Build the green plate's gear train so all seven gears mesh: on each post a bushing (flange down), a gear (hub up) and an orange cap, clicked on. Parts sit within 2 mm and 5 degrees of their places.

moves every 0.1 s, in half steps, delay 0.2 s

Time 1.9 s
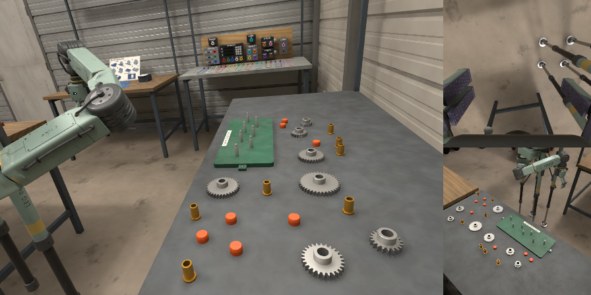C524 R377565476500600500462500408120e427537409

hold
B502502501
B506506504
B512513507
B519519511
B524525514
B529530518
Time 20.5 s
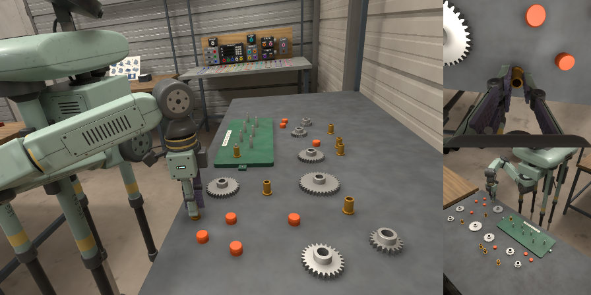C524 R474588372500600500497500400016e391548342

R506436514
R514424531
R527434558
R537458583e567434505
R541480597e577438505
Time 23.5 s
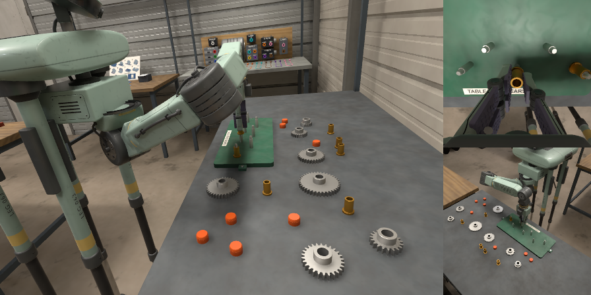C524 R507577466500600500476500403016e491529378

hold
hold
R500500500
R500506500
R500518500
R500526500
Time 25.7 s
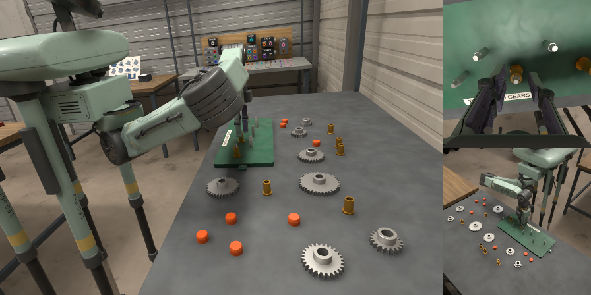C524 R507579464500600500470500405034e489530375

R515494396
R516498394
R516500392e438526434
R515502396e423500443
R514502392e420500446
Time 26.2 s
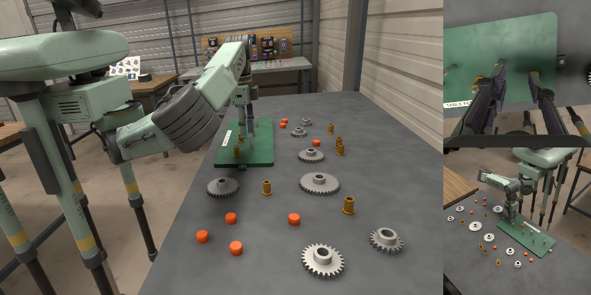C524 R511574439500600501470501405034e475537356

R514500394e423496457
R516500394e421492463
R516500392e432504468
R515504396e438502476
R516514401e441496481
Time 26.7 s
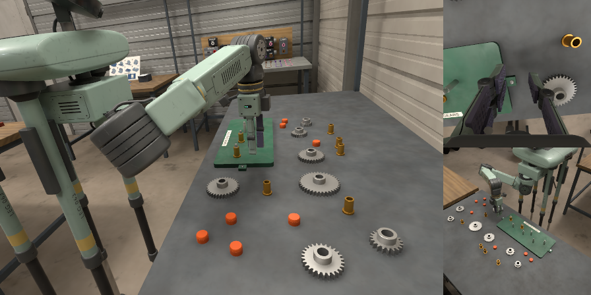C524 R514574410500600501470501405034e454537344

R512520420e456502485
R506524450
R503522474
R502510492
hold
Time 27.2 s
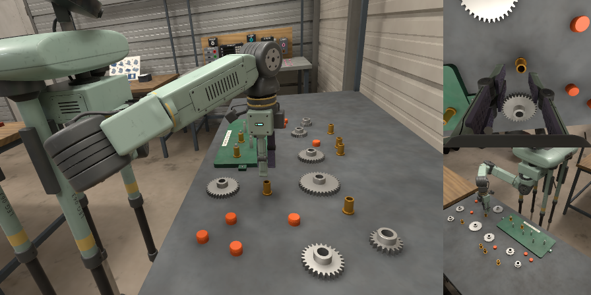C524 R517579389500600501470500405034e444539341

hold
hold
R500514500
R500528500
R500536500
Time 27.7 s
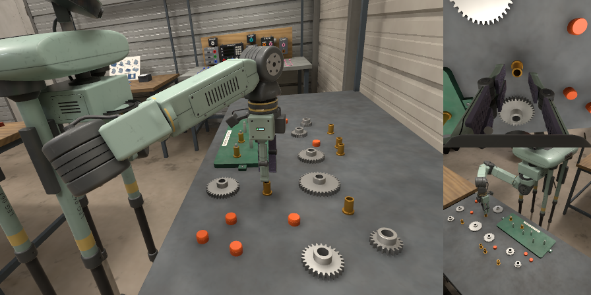C524 R517580389500600500470500405034e444540340

R500534500500500500474
R500524500
R500512500
R500504500
hold
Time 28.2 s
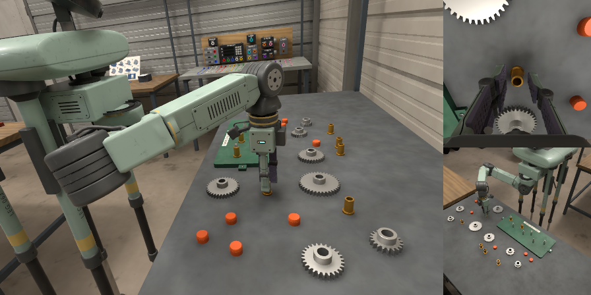C524 R517588389500600500470500405026e444543339

hold
R500484500
R499464502
R498440514
R499424531
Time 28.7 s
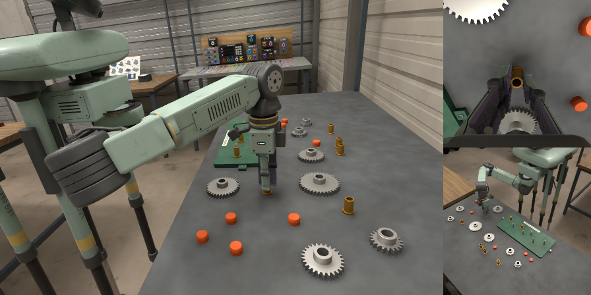C524 R517586389500600500470500405015e444542340

R498432560
R494456586e539456530
R495480598e545460533
R496492603e550466535
R495500605e554472538
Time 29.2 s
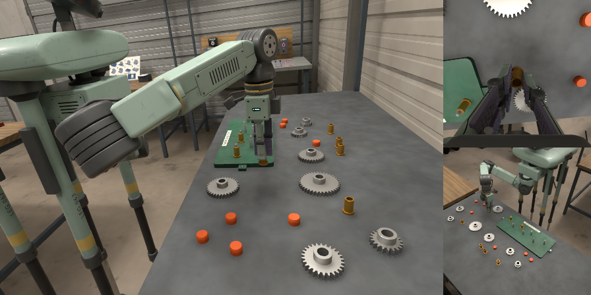C524 R517570404500600499470499405015e452530347

R494502609e570490541
R494500609e579504543
R493500604
R493502604e573500556
R495504592e570512553
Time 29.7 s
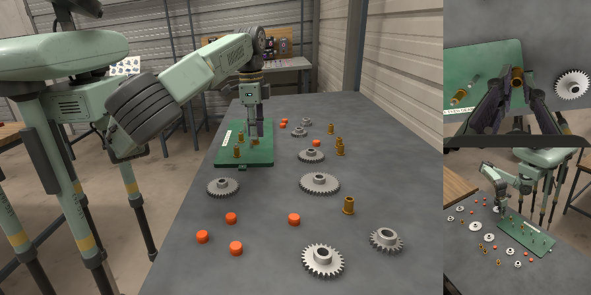C524 R515570433500600500470500405015e471526359

R497510568e552510542
R499516541
R499518518
R501518504
R502518499
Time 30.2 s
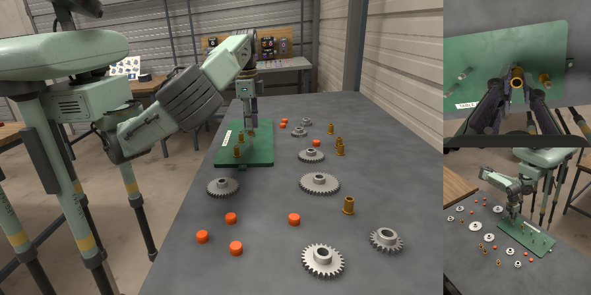C524 R514573452500600500470500405015e483527369

R501516498500498500500
R500510500500484500500
R498504501500470500500
R498502499500464500500
R498504499500466500500
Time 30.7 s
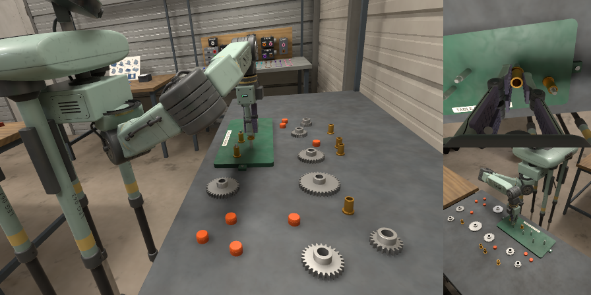C524 R514577452500600500477500403015e484531368

R500504500500478500500
hold
hold
hold
R500512500
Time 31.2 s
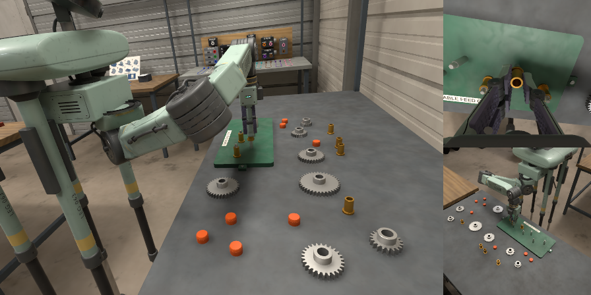C524 R514577452500600500497500400015e485533368

R500524500
R500530500
R500530500
R500522500
R500512500
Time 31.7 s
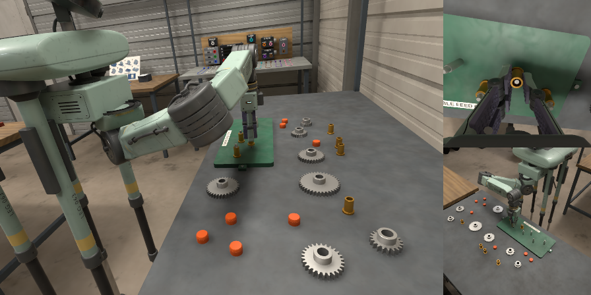C524 R514583452500600500497500400015e486536367

hold
R500502500
hold
hold
R500502500500500500510
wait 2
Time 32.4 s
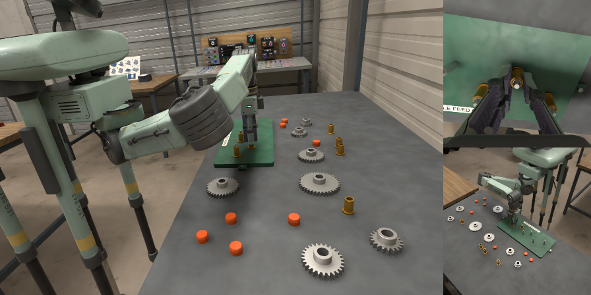C524 R514585452500600500497500400016e486537367

hold
hold
hold
R500490500500500500509
R500472500
R508458486
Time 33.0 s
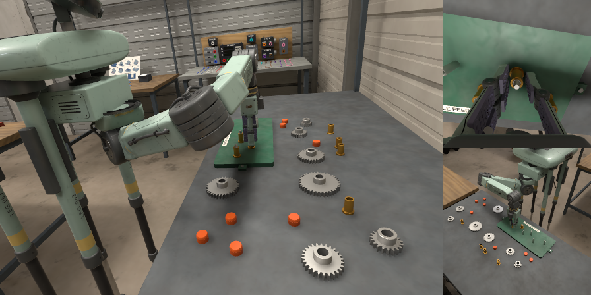C524 R514585452500600500497500400025e486536367

R520452458
R534462433
R544480411
R551496402
R551502400e455500462
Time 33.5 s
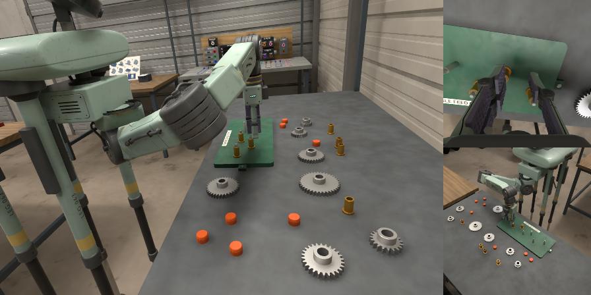C524 R519574441500600500497500400034e480536361

R549502400e449482469
R549498400e462494474
R552500396e473510478
R552502398e482514482
R552500398
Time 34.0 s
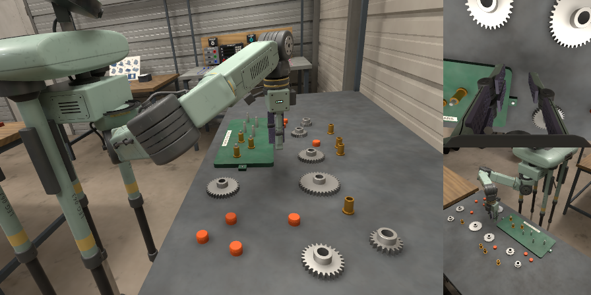C524 R533574413500600501497501400034e470537352

R551500400
R551502400
R552502398
R549504402
R548512404
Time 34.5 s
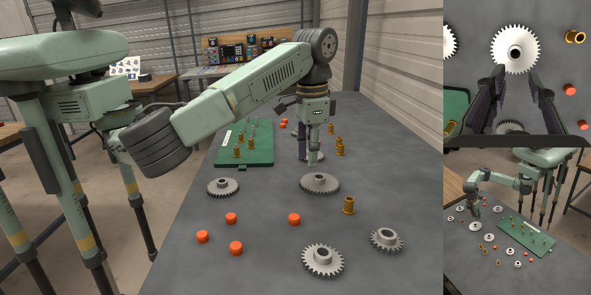C524 R547574385500600501497501400034e468540350

R540520424
R528526452
R515522475
R507510491
hold
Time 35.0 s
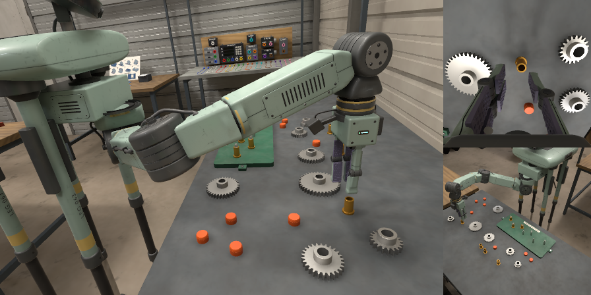C524 R557579365500600501497501400034e471543351

hold
hold
R500516500
R499530502
R499538502
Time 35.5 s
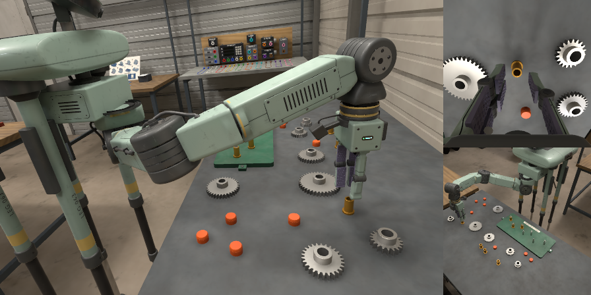C524 R557580365500600500497500400034e471544351

R500536500500500500474
R500524500
R500512500
R500504500
hold
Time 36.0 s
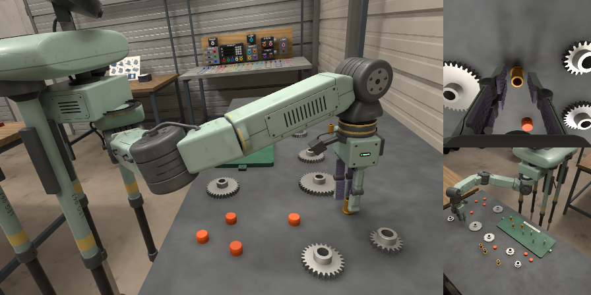C524 R557588365500600500497500400024e470548349

hold
R500482500
R499460504
R495434519
R487420538
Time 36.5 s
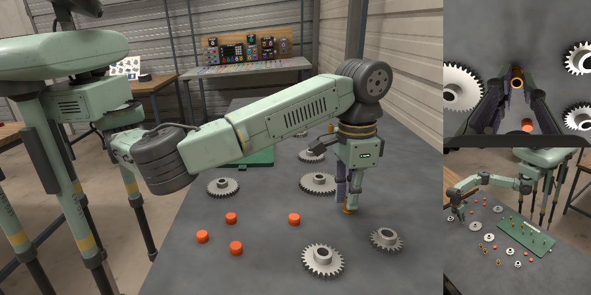C524 R557586365500600500497500400016e471546350

R478436564
R468460589
R465484602
R464496604
R464500606
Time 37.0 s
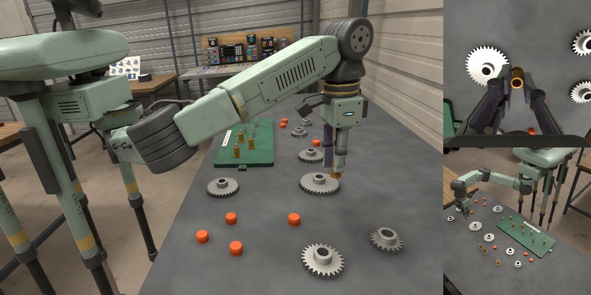C524 R552571381501600499497499400016e471538353

R462500610
R461500607
R462500606
R464500606
R464502606
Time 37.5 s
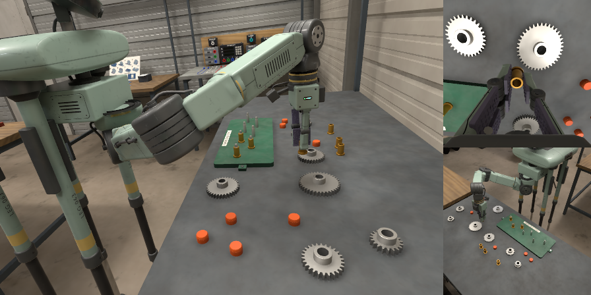C524 R541570410501600499497499400016e475535357

R464502606e529480537
R464500606e531476544
R463500608e534478547
R464500604
R464500606
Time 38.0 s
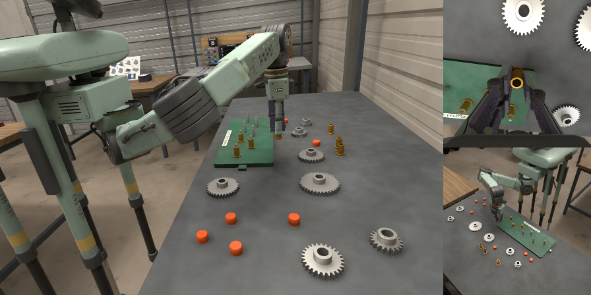C524 R531570439500600499497499400016e483530368

R463500608
R464500606502500501500e545498569
R467502595e546514565
R476510570e535514552
R485516544
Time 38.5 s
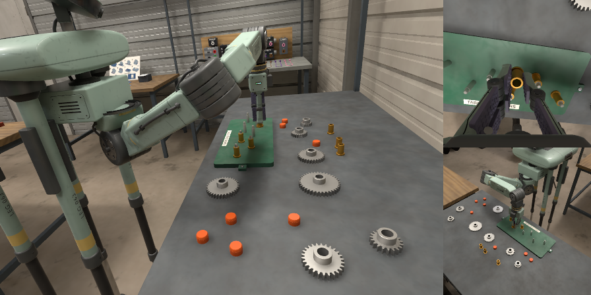C524 R522571468500600499497499400016e495528386

R493518519
R496518505
R500518500
R500516500500502500500
R502510499500516500500
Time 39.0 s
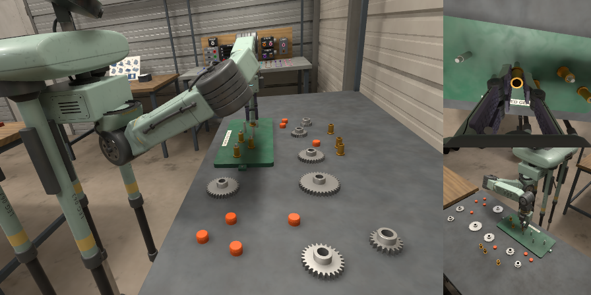C524 R519575476500600500497500400016e498530389

R502504499500530500500
R502502499500536500500
R502504501500534500500e500500500
R502504501500522500500
hold
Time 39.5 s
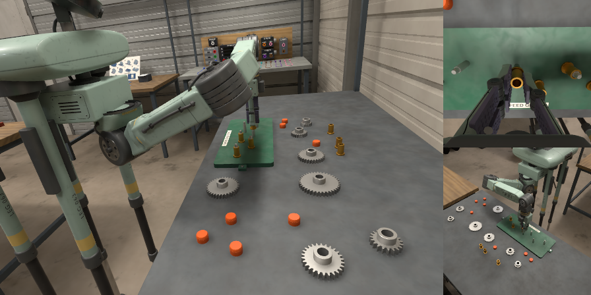C524 R519577476500600500476500403016e497529389

hold
R500512500501500498500
R500524500
R500530500
R500530500
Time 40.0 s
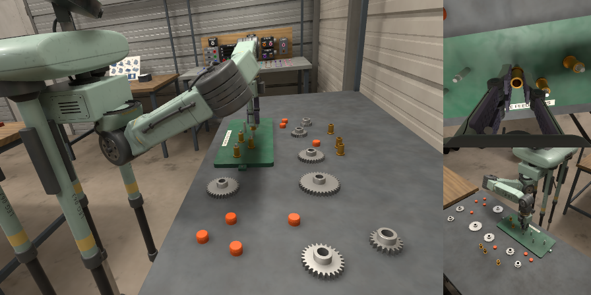C524 R519579476500600500469500405016e498530389

R500522500
R500514500
hold
hold
R500502500500500500510
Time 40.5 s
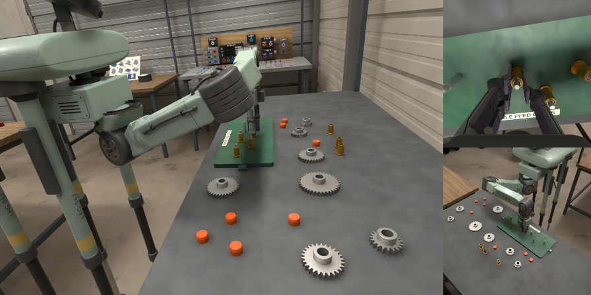C524 R519585476500600500470500405016e499532388

hold
hold
hold
R500490500500500500508
R500476500
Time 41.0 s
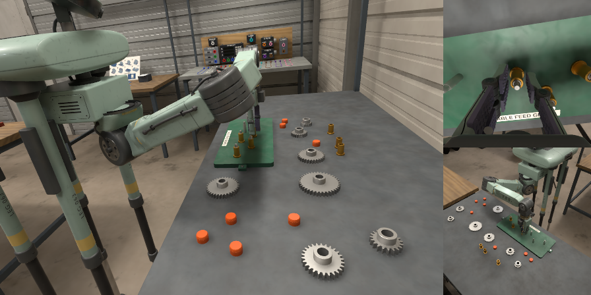C524 R519585476500600500470500405026e499532388

R510462493
R526452480
R550456464
R569478449
R582494440
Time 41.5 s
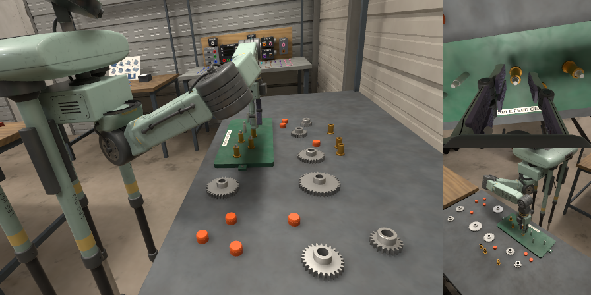C524 R523576473500600500470500405034e497529387

R587500437
R584500439
R586500439
R586500439
R586502439
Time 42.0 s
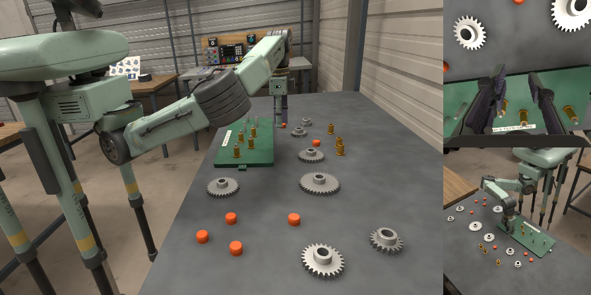C524 R545574457500600500470500405034e497534383

R583502441
R587502437
R581506442
R578514445
R563520455
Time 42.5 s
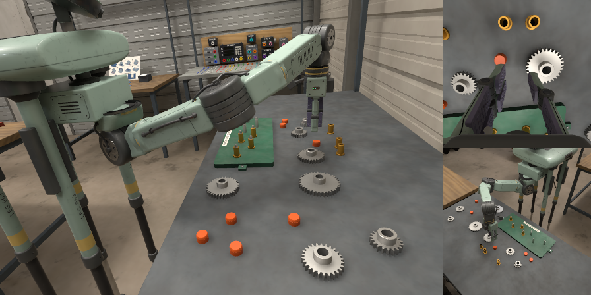C524 R568575440499600500469500405034e500537387

R541524472
R520520487
R507510498
R502502501
hold
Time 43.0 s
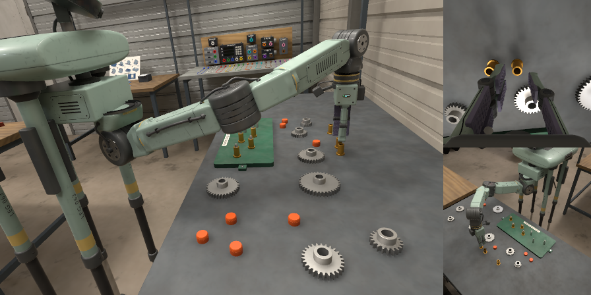C524 R580580431500600500470500405034e502540390

hold
R500514500
R500528500
R501536498
R500534500500500500474
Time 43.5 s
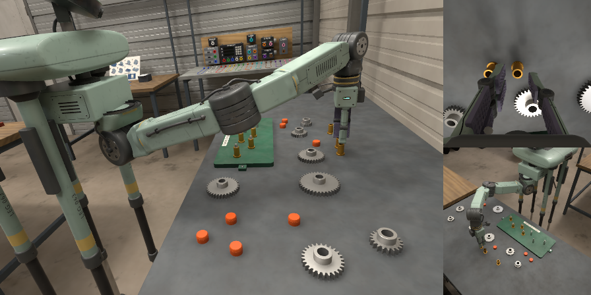C524 R580583431500600500470500405034e502541389

R498524499
R498514499
hold
hold
hold
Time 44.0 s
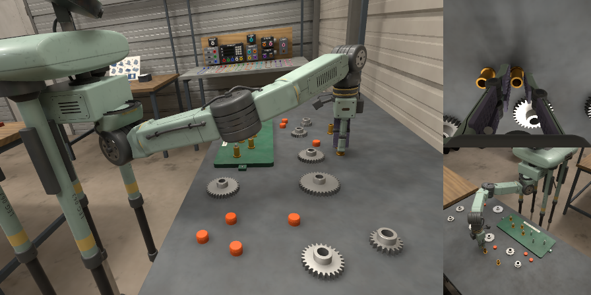C524 R580588431500600500470500405016e502544387

R500480500
R499458502
R495428505
R487414511
R465434529
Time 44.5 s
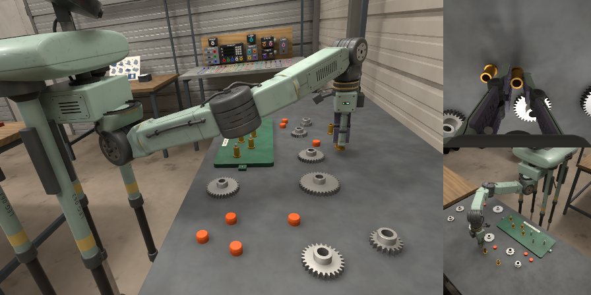C524 R579580431500600500470500405015e502540389

R442468550
R426490562
R416498570
R410502574
R413502573
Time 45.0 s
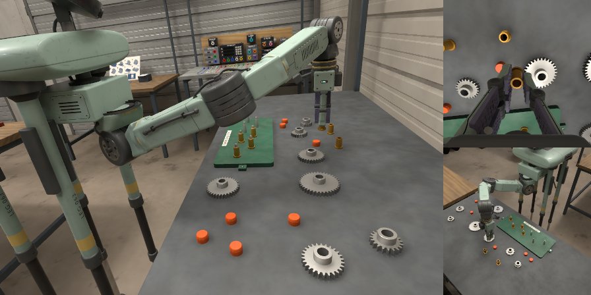C524 R564570445501600500470500405015e499534387

R412500575
R413500573
R410500576
R410500576
R412502575
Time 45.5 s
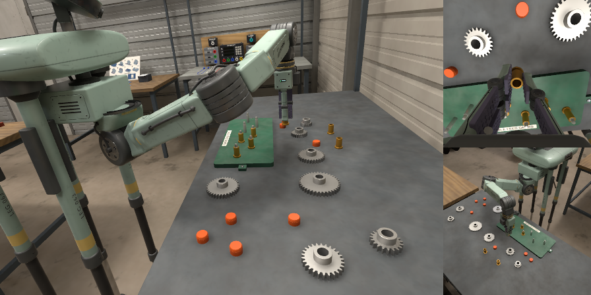C524 R540570465501600500470500405015e498531388

R413502573e503478532
R418500570
R420502569e515498542
R440510551e523522536
R462516533e518524524
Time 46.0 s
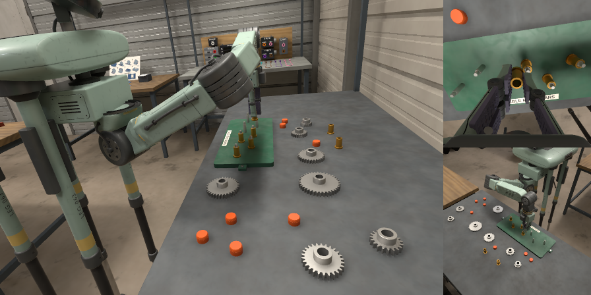C524 R517571484501600500470500405015e500526397

R484518514
R495518505
R500518500
R501516498500498500500
R502510499500484500500
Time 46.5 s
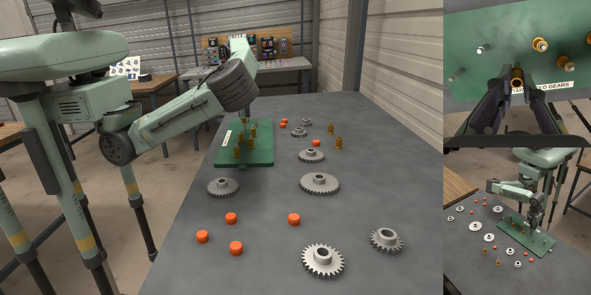C524 R512575489500600500470500405015e502530400

R502504501500470500500
R502504501500464500500
R502504501500466500500
R502504501500478500500
hold
